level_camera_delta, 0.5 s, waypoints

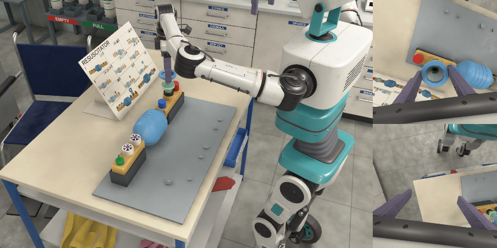R 315 581 1469, 0 100 0, -64 0 -77, 128. L -84 775 1255, 0 100 1, 11 1 -99, 71. Base. Camera 984, -1 64 77, 100 1 0

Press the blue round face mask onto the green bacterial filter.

R500500500500500500500 L500500500499500500511 B500500500
